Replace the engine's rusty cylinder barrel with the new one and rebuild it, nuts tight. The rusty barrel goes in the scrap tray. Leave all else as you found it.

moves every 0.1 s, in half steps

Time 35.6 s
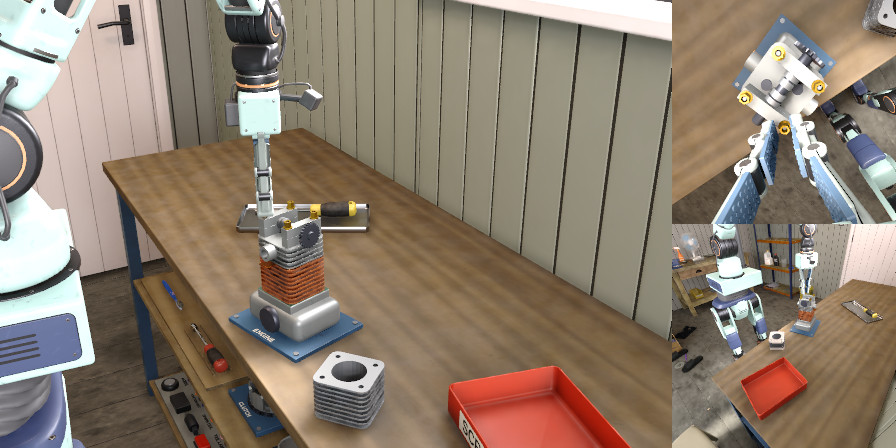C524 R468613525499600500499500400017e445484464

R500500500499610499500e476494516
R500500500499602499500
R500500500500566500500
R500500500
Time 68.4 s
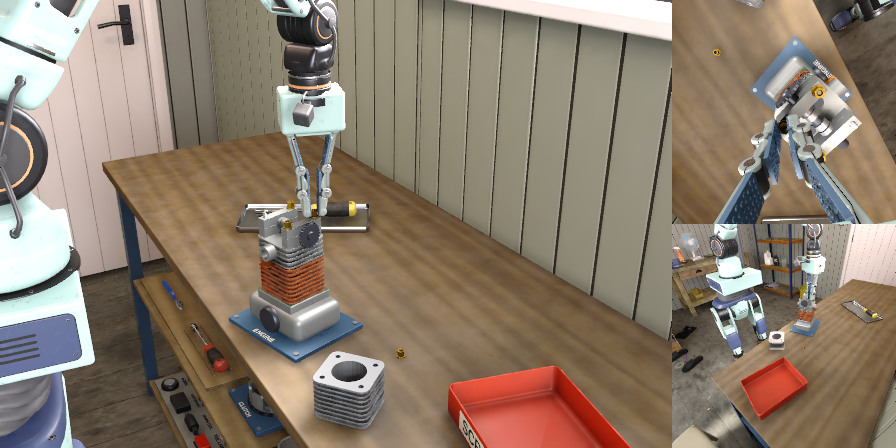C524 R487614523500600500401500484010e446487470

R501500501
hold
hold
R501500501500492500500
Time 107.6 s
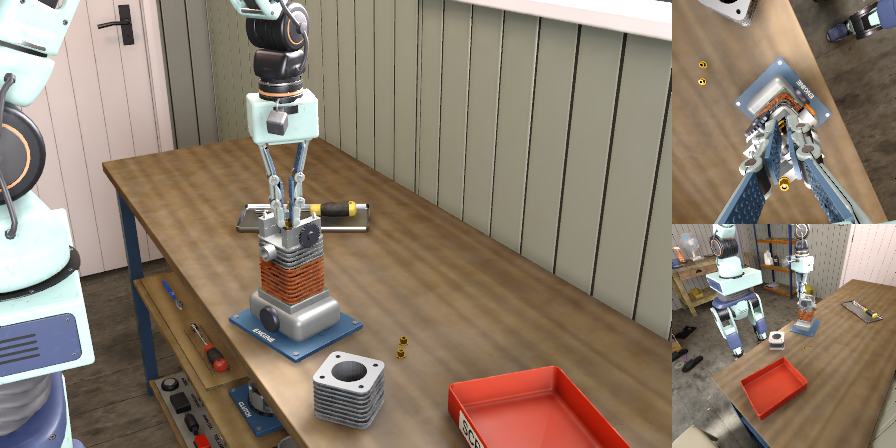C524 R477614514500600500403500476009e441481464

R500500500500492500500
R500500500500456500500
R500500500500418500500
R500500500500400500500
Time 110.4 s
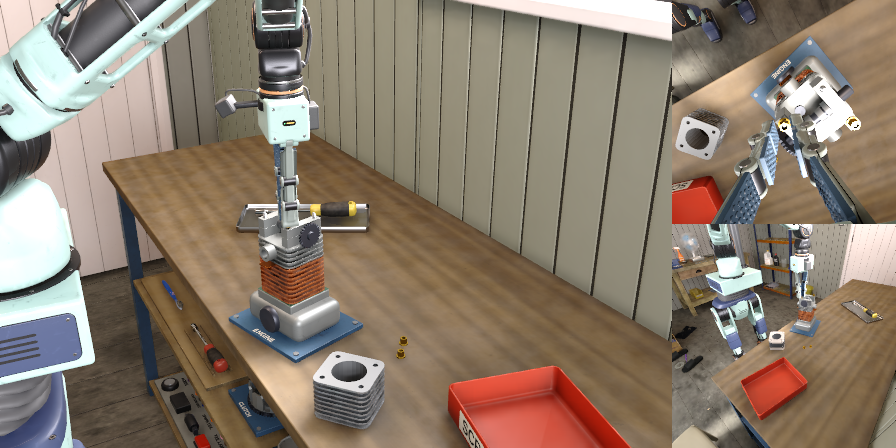C524 R477613514500600500477500597017e477505435

hold
hold
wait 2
R500500500500546500500
R500500500500592500500
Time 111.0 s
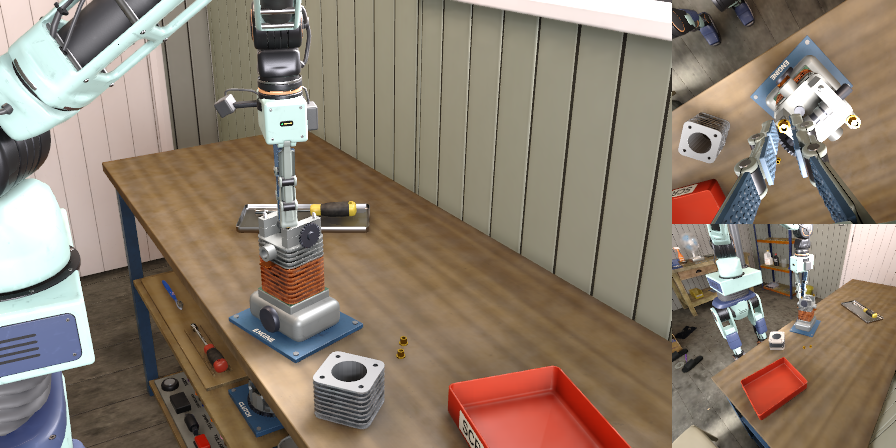C524 R477613514500600500490500600017e475504436

R499500501500610500500e472466520
R500500500500610500500
R501500499500612503500
R500500500500612503500
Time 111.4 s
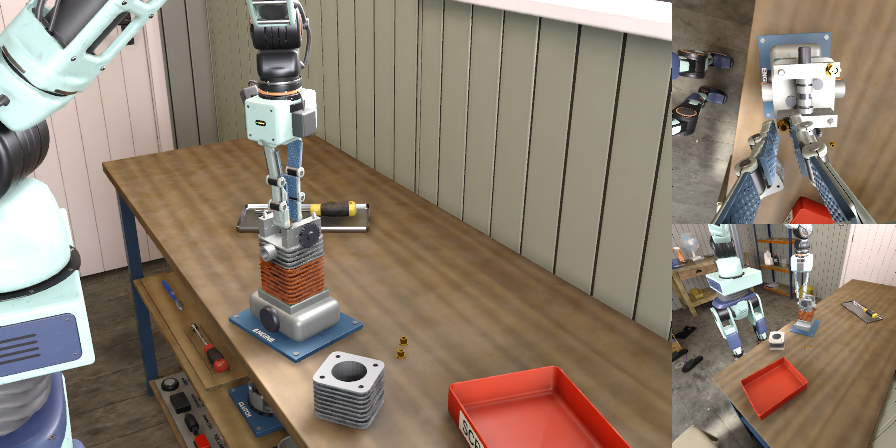C524 R477614514500600500567500574017e468496441

R500500500500610500500
R500500500499610499500e468474527
R499500501499612501500
R500500500499610501500
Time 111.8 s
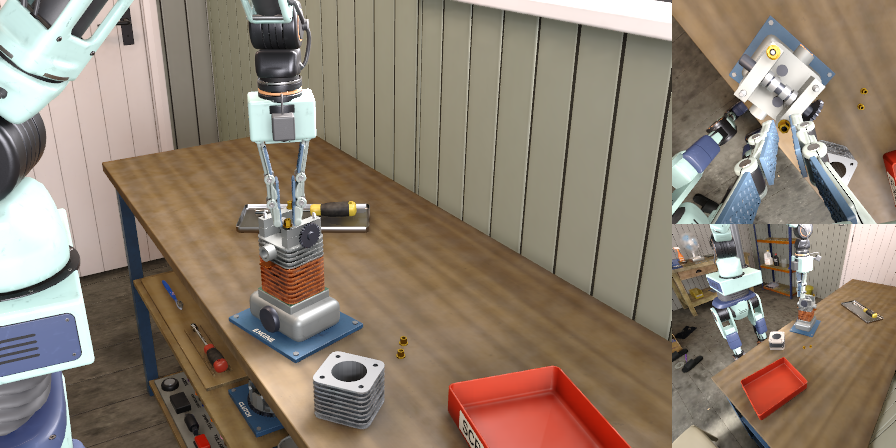C524 R477614514500600500600500500017e461490447

R500498500500610500500
R500498500500612500500
R500500500500610500500e473486522
R500500500499610501500
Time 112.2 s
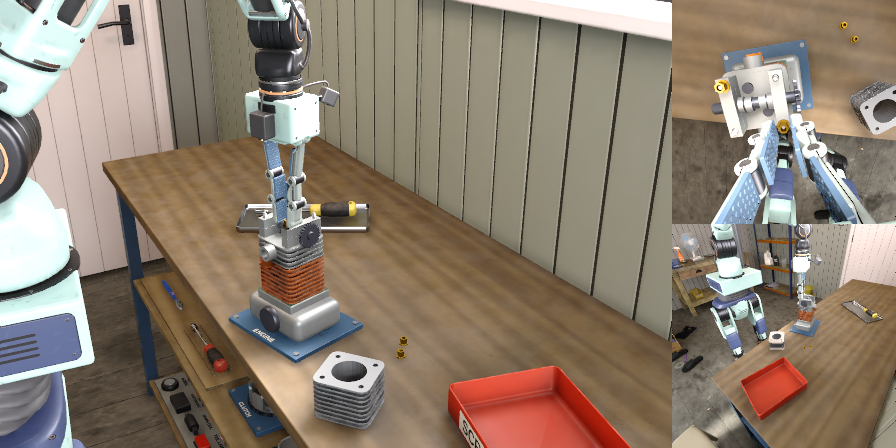C524 R477613514500600500567500426017e454486452

R500500500499610501500
R500500500500612500500
R500500500499610499500
R500500500500610500500e478492520
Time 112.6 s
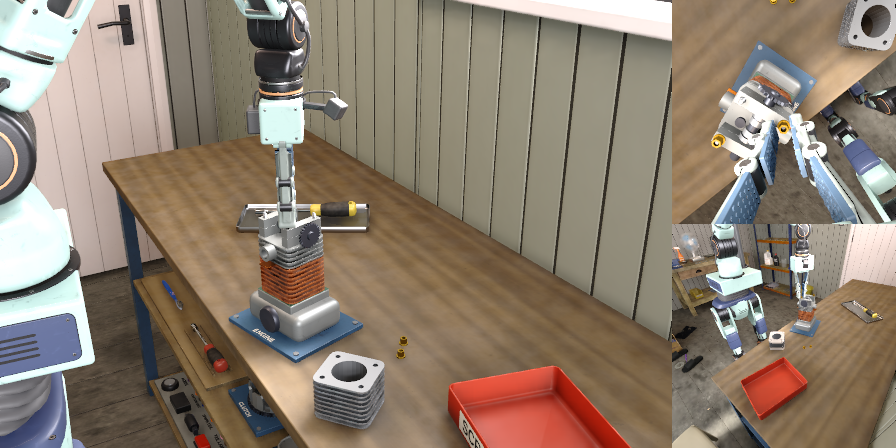C524 R477613514500600500490500401017e448483458

R500500500500610500500
R500500497499604501500
R500500500500564500500
R501500501500522500500
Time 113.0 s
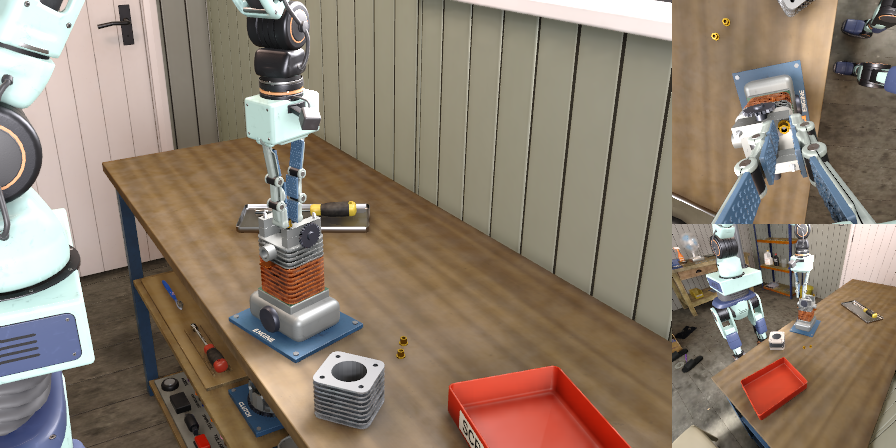C524 R477613514500600500428500430017e444482461

R500500500
R500500500500500500483
hold
hold
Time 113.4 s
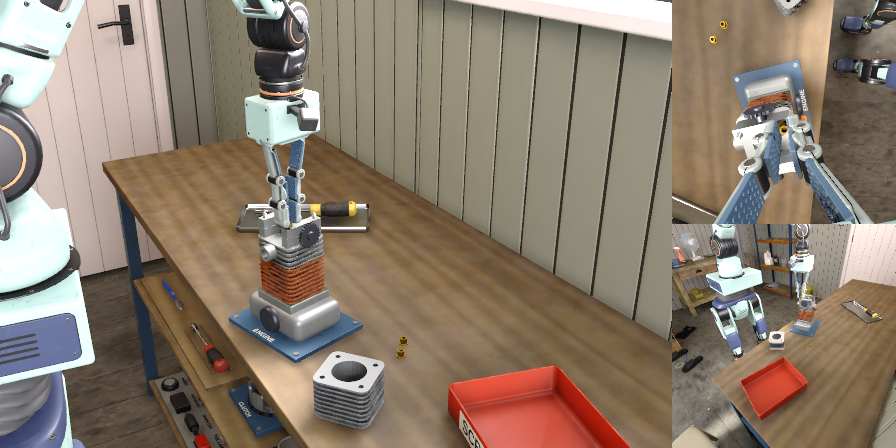C524 R477613514500600500427500431010e444482461

hold
hold
hold
R500500500500492500500
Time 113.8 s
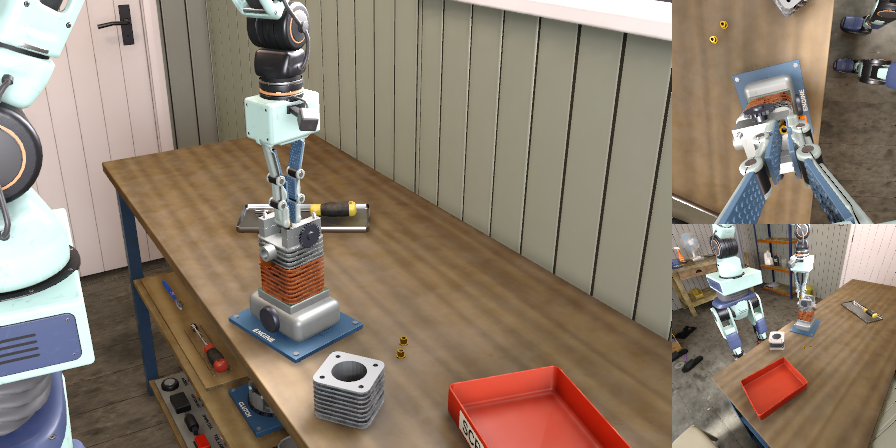C524 R477613514500600500427500431009e444482461

R500500500500454500500
R500500500500414500500
R500500500500396500500e525508477
R500500500500394500500
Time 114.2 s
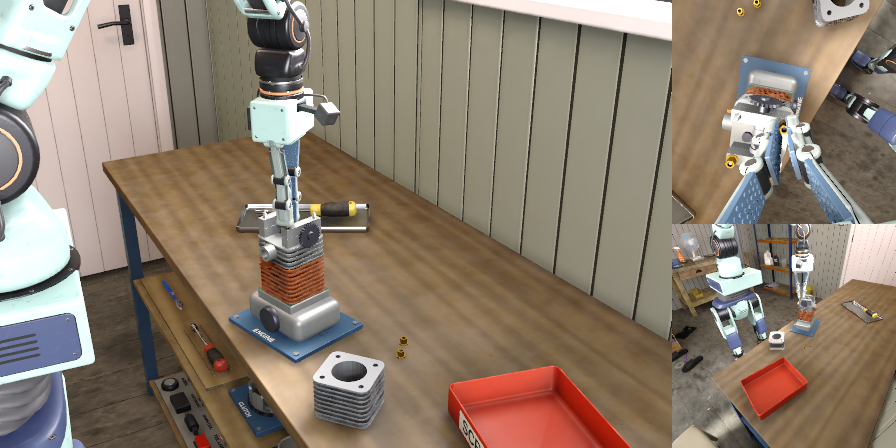C524 R477613514500600500473500404009e447483458

R499500499500392500500
R499500499501394499500
R499500499501394501500e529512473
R499500499501392501500
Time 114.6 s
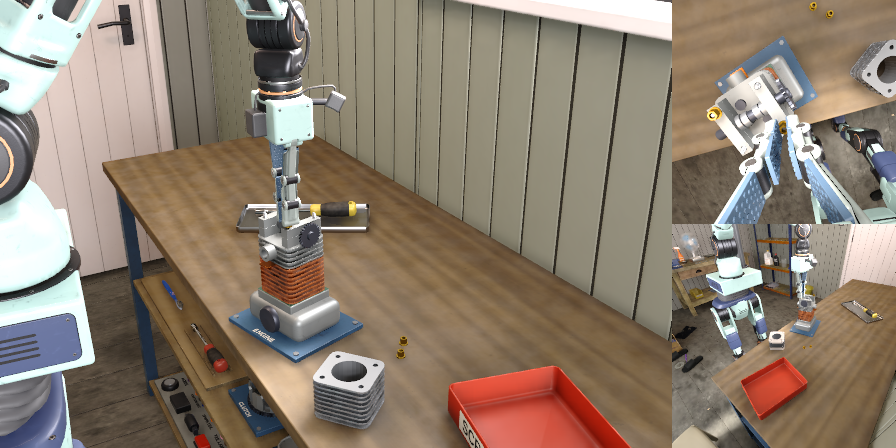C524 R477613514500600500551500414009e452485454

R499500499500392500500
R499498499500392500500
R500498497500394500500e533520471
R500498497500392500500
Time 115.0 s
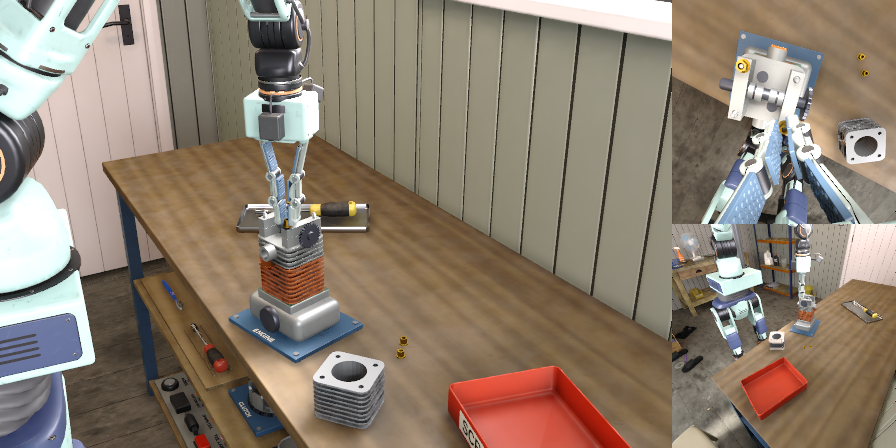C524 R477613514500600500597500477009e459488448

R500498497500392500500
R500498497500392500500
R501498499500392500500e536530471
R501498499500392500500
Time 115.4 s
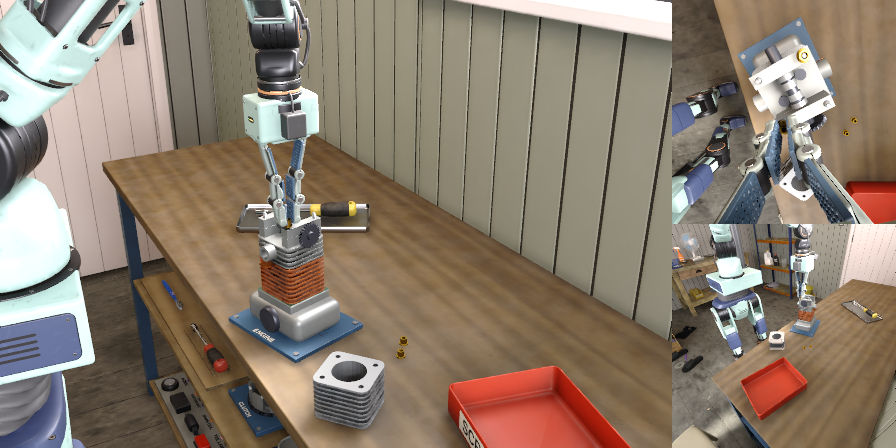C524 R477613514500600500583500556009e466494443

R501498499500394500500
R501498499501392499500
R501498499503392500500e533536471
R501498499500394500500
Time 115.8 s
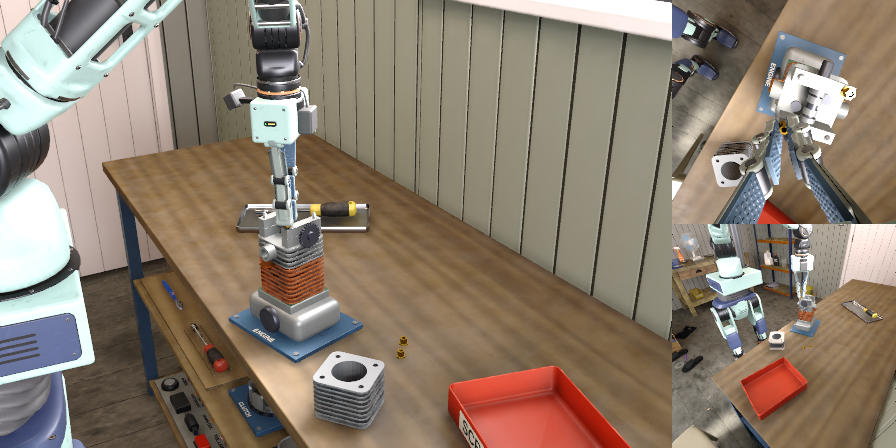C524 R477613514500600500516500599009e473501437

R503498500500392500500
R503498500501392499500e528542477
R503498500503392500500
R503496500501400501500
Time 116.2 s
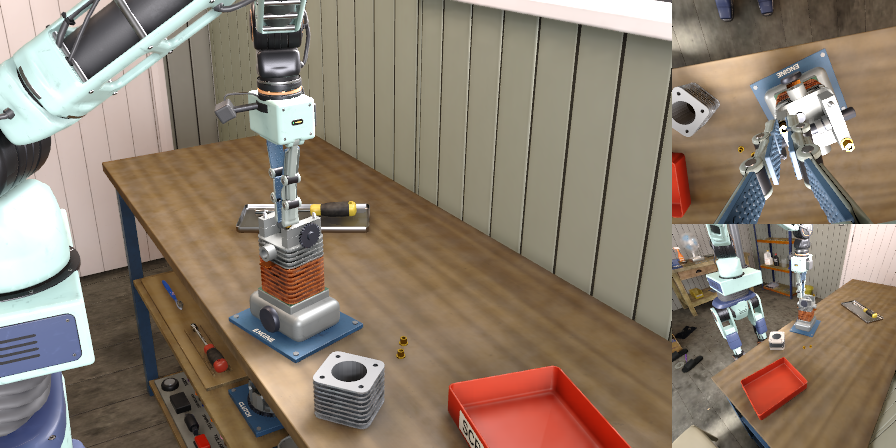C524 R477613514500600500440500580009e480510433

R501494501500438500500
R501494501501478499500
R500496500
hold
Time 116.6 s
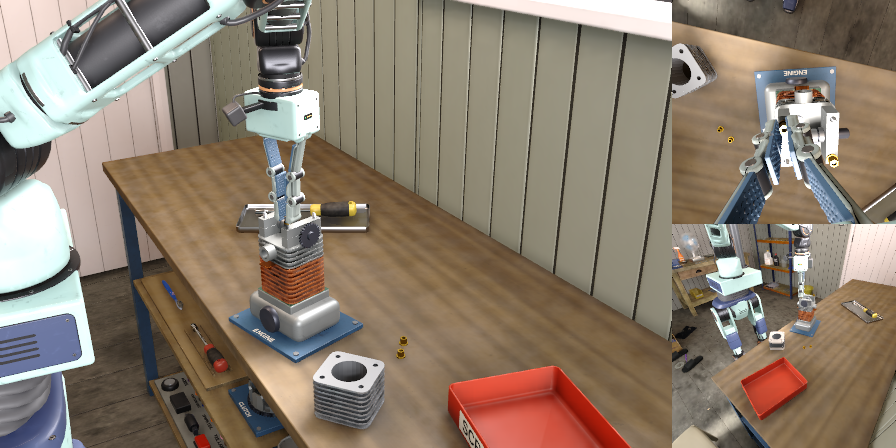C524 R477612514500600501420500560009e481512431

hold
hold
hold
R500496500
R500490500
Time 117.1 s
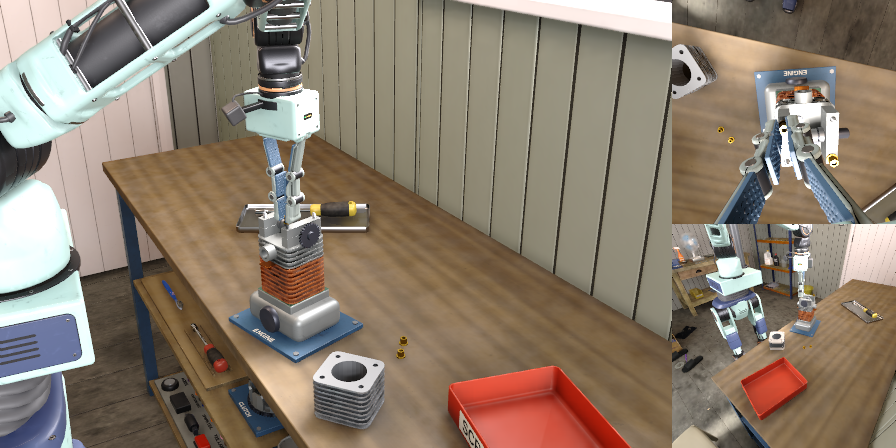C524 R477612514500600501420500560009e481512431

R504482501500508500500
R510478501500520500500
R518480501499538501500
R524486501499554501500e492486503
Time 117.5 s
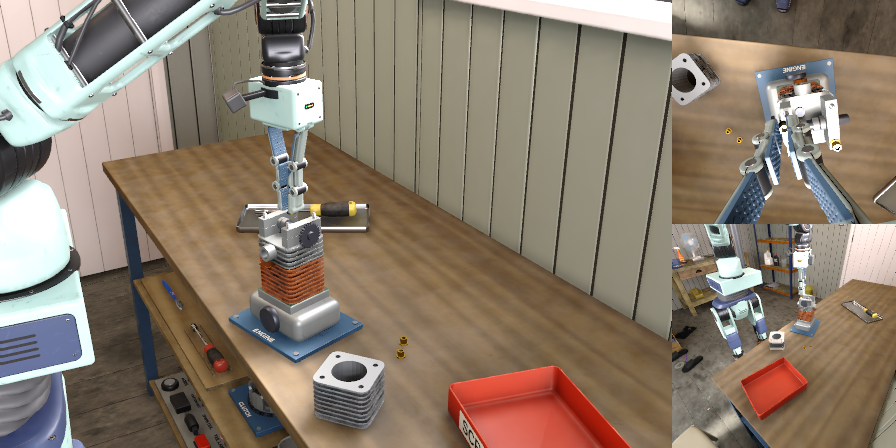C524 R479608514500600500430500572009e479509431

R534494502500570500500e492486506
R538500501500578500500e490484510
R540500502500582500500e489484514
R540500502499584499500e489484517
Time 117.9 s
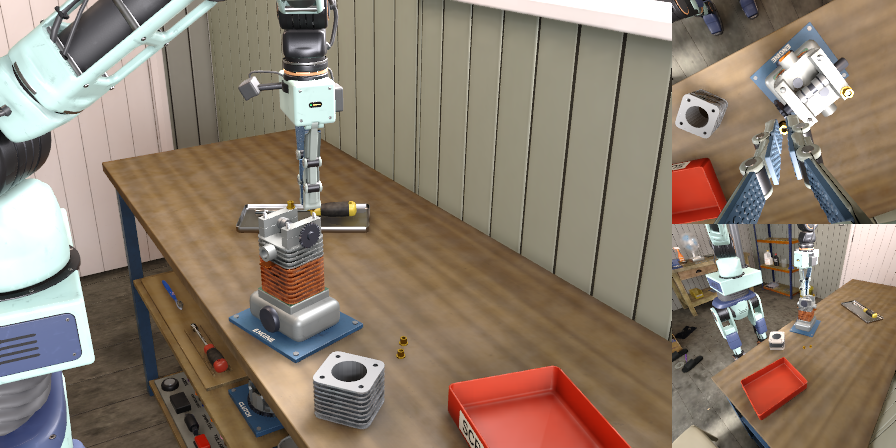C524 R487607514500600500480500598009e477506433

R540500502499584499500
R540502502500584500500
R540502502500584500500
R541502504501584499500
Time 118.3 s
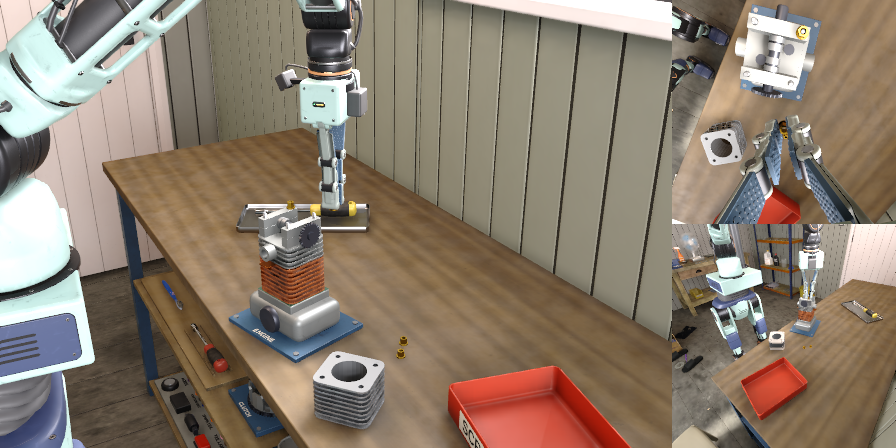C524 R496607515500600500543500590009e474503438

R540512502500584500500e499500521
R540524502500584500500e506508523
R540542502500584500500e509514528
R538558501499584499500e513520532
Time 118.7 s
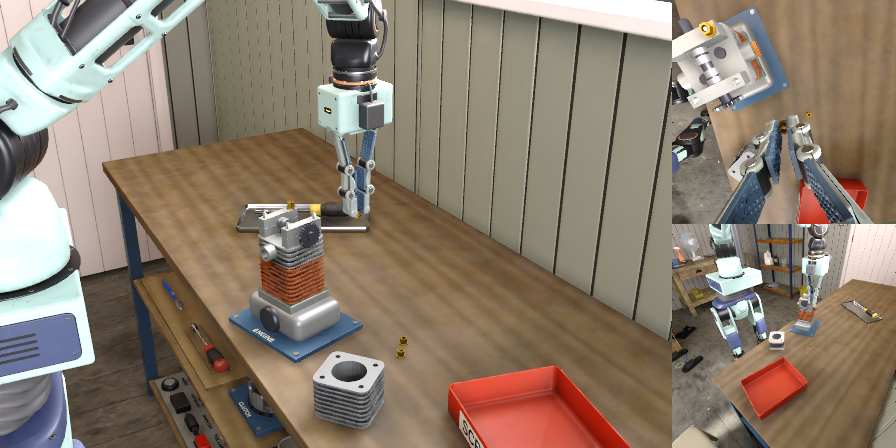C524 R505613516500600500588500547009e475504443

R538570501500584500500
R540578502500586500500
R540580502500586500500
R540580502499584499500
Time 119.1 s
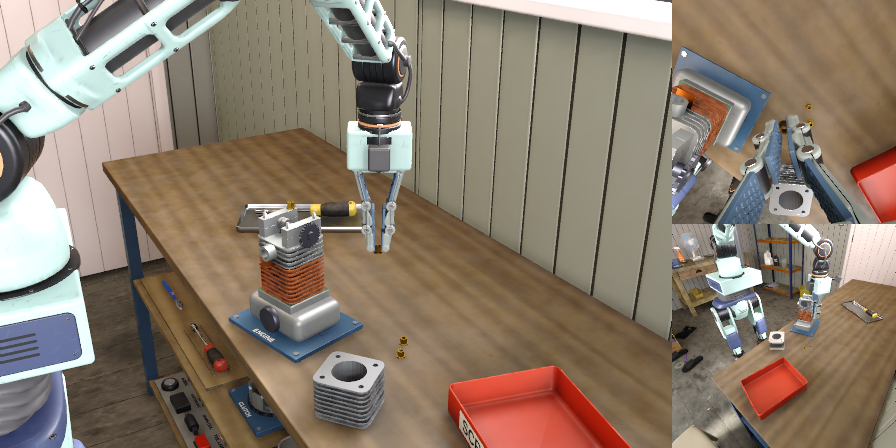C524 R513629516499600500599501485009e479512451

R538578501499584499500
R537580502500584497500e517550534
R534580502500574497500e519554529
R528580500501562499500e516554529
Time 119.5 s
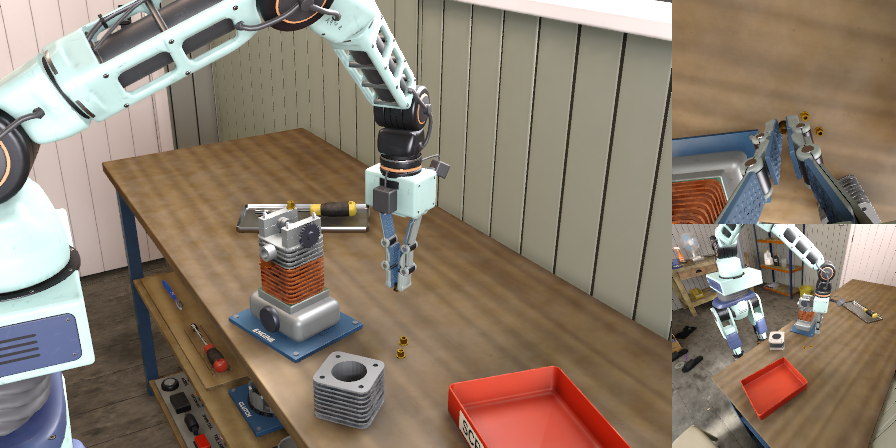C524 R521647516499600499573500431009e483523459

R521576501501546499500
R513568501501528499500
R506552500500512500500
R500540500500504500500
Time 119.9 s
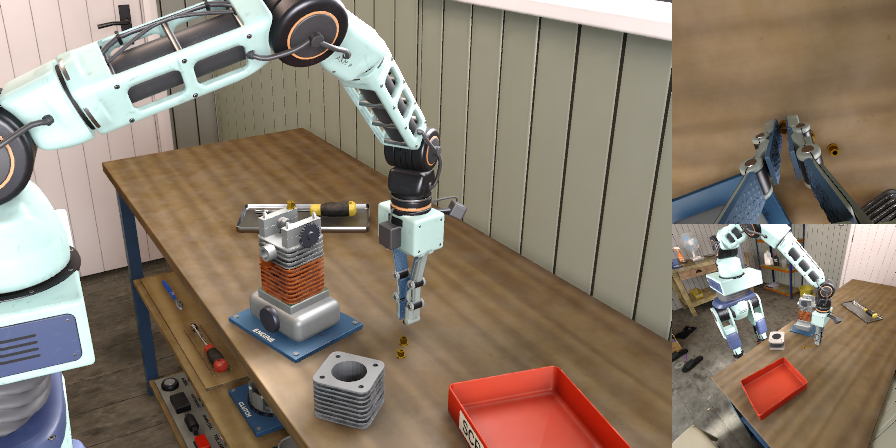C524 R524661517499600500554500416009e486533464

R500524500
R500510500501500499511
hold
hold
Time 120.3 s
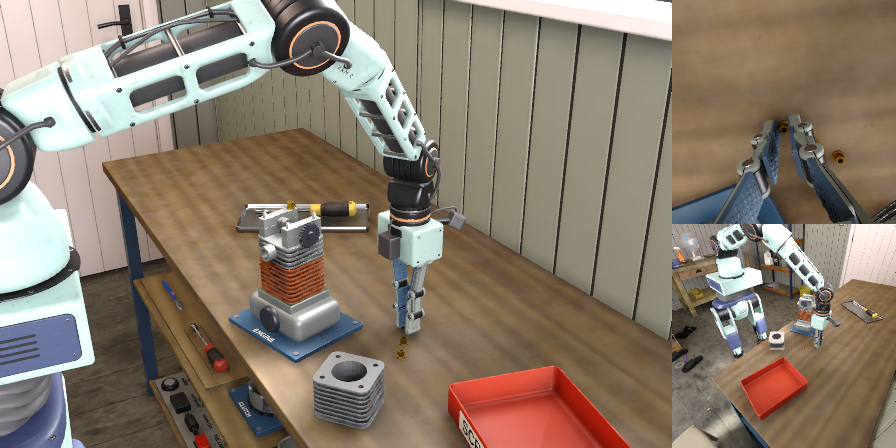C524 R524665517500600500554500416018e486535465

hold
R500500500
hold
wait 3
R499490499
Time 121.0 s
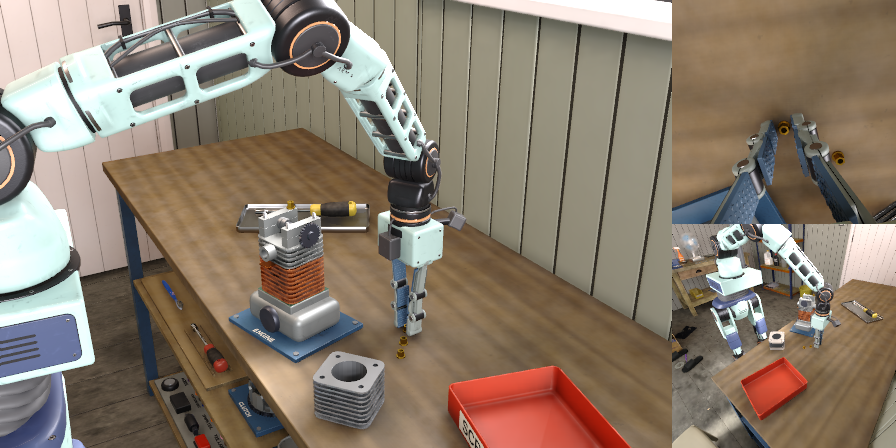C524 R524665517500600500554500416020e486535465

R497478500500504500500
R492456503500512500500
R486438506499518501500
R478420509499528501500
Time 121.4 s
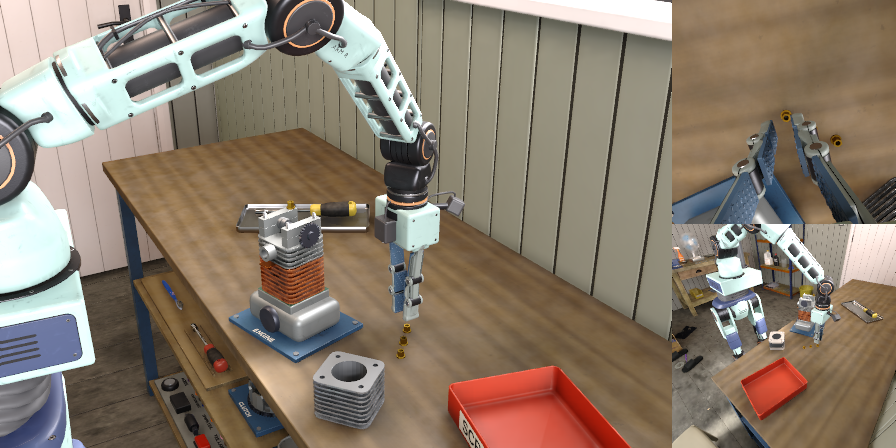C524 R523656517500600500547500412020e484528464

R469412512500538500500e469428498
R465406513500544500500e462424499
R463404515499548501500e458428501
R463406515499548501500
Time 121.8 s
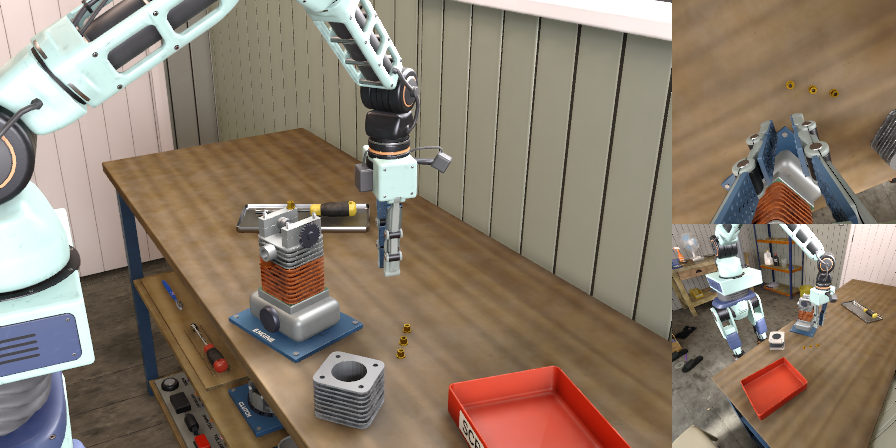C524 R515636520500600500517500401020e475511464

R462408513499548501500
R462410513499548501500
R459412516499550501500
R454428519500556503500
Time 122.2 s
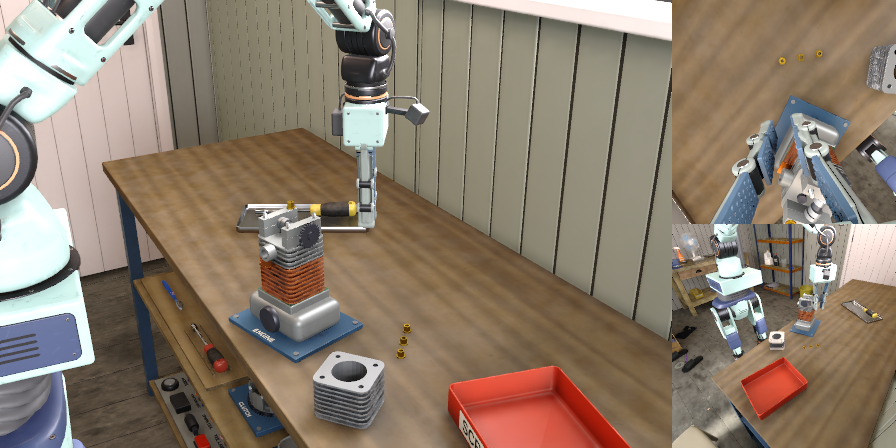C524 R507616523500600500480500402020e464497464

R447446521500562503500
R440468522499570501500
R431484525499578501500e452474521
R425496528499582501500e455480523
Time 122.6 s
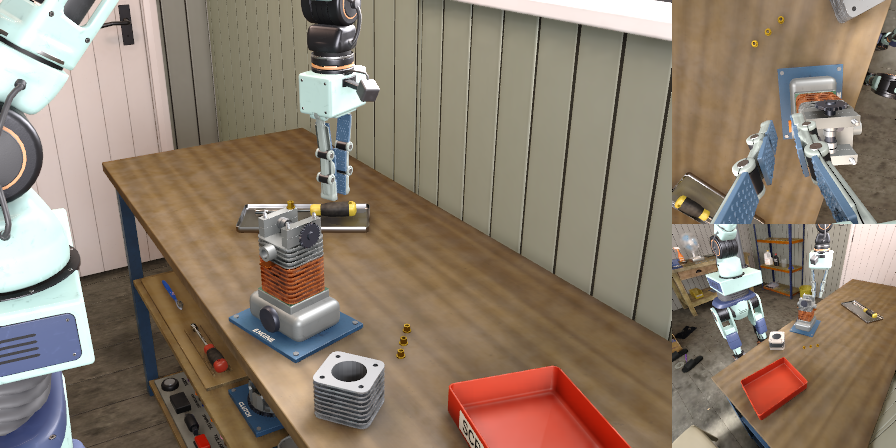C524 R494607528500600500433500425020e452489467

R428500528500582500500e457482525
R438502524500570500500
R449502518499556501500
R466504512499538501500
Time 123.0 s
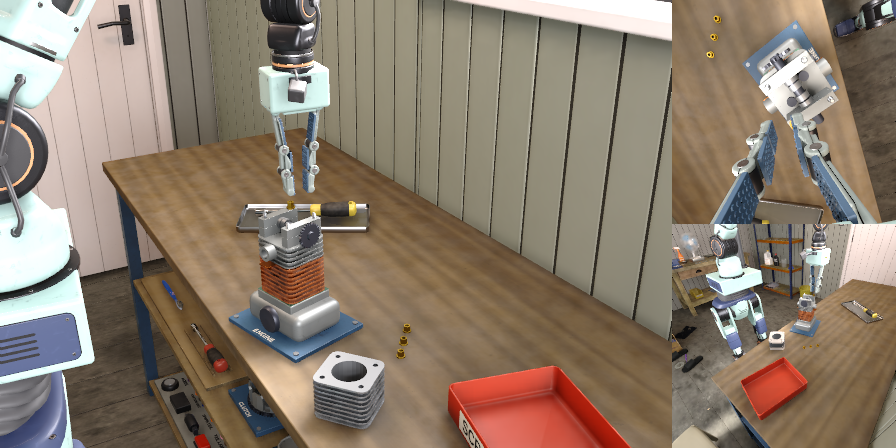C524 R480608533500600500405500469020e444486472

R482504507500522500500
R493502502500510500500
hold
hold
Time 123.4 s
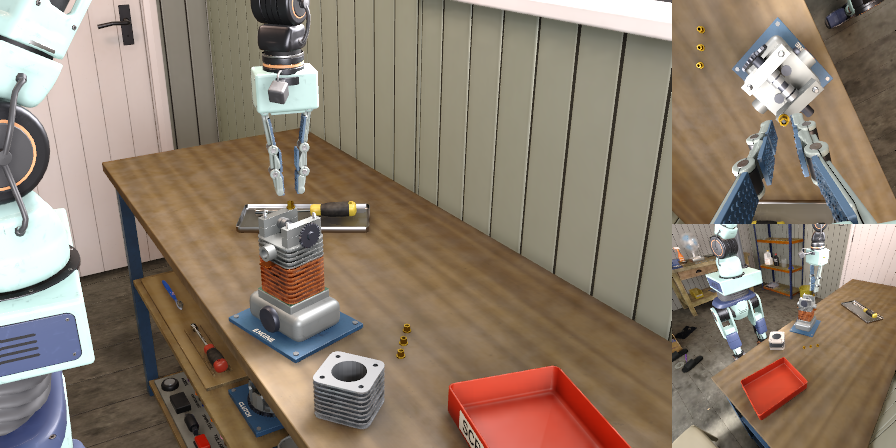C524 R477608534500600500402500479020e442486473

R501506501
R501514501
R500524500
R500528500
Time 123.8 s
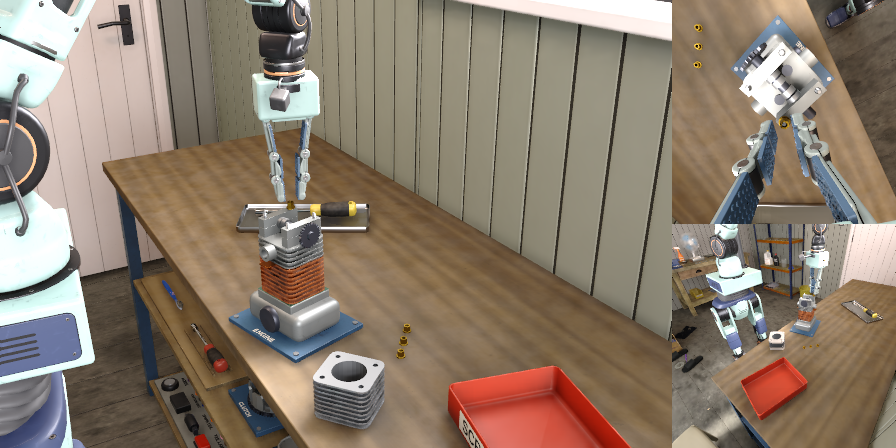C524 R477612534500600500402500479020e443487474

R500522500
R500512500
hold
hold
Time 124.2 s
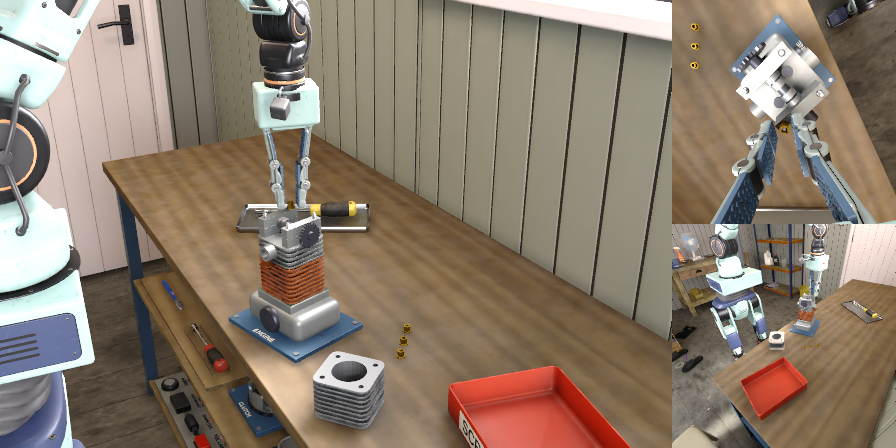C524 R477614534500600500402500479020e444488476

R500500500500500500480
hold
hold
hold
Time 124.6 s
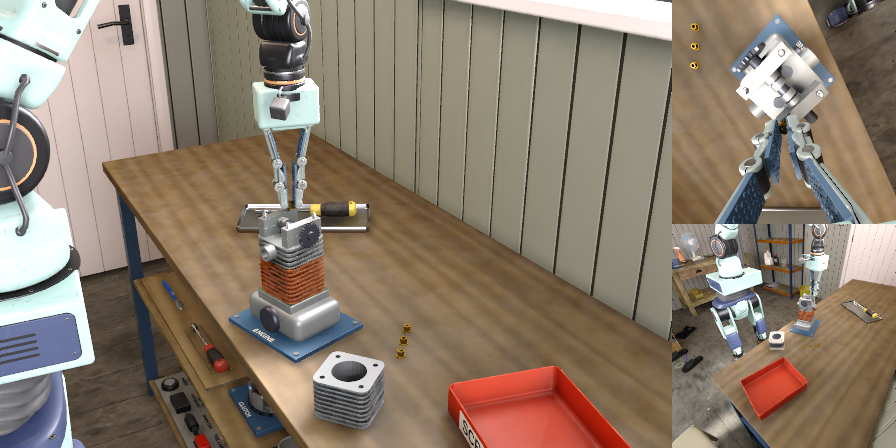C524 R477614534500600500402500479009e444488476

hold
hold
R501500501500494500500
R500500500500456500500
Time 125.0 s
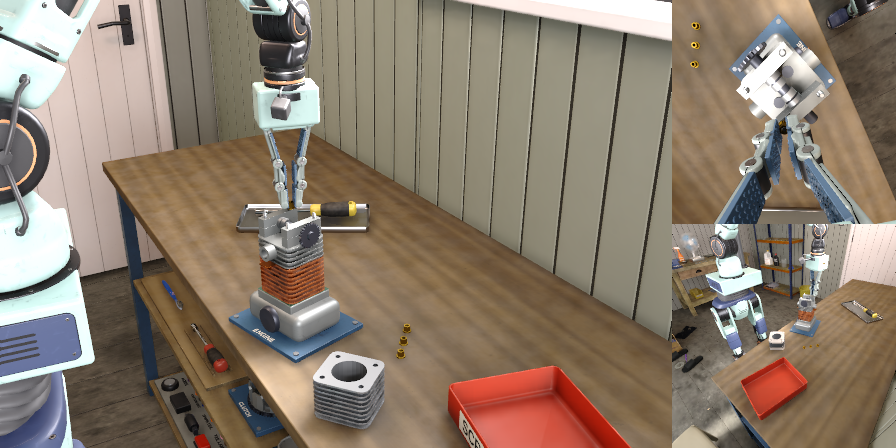C524 R477614534500600500404500474009e444488476

R500500500500412500500
R500498500501394501500
R500498500501390501500e532508475
R500498500501390501500
